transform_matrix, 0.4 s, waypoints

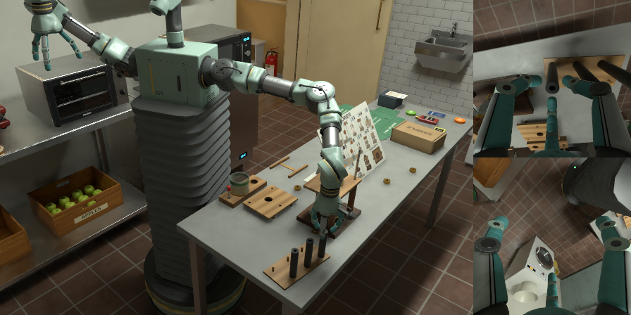R 364 -266 607, 0 0 -100, 0 100 0, 142, tips 0 -82 147, 71 41 147, -71 41 147. L 306 681 123, 0 0 -100, 100 0 0, 39, tips 0 27 147, 24 -14 147, -25 -14 147. Base. Camera 1355 809 1001, -79 -33 -51, -38 92 -1
right matrix: -1.000 -0.001 0.000 0.364 -0.001 1.000 0.001 -0.266 0.000 0.001 -1.000 0.607; gripper: 0.142; thumb: 0.000 -0.082 0.147; index: 0.071 0.041 0.147; middle: -0.071 0.041 0.147
left matrix: 0.001 1.000 -0.005 0.306 1.000 -0.001 0.001 0.681 0.001 -0.005 -1.000 0.123; gripper: 0.039; thumb: 0.000 0.027 0.147; index: 0.024 -0.014 0.147; middle: -0.025 -0.014 0.147
base: 0.000 0.000 0.000

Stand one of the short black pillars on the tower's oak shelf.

right matrix: -1.000 -0.001 -0.001 0.364 -0.001 1.000 0.002 -0.266 0.001 0.002 -1.000 0.606
left matrix: 0.001 1.000 -0.004 0.306 1.000 -0.001 0.002 0.681 0.002 -0.004 -1.000 0.111; gripper: 0.022; thumb: 0.000 0.017 0.147; index: 0.016 -0.009 0.147; middle: -0.017 -0.011 0.147
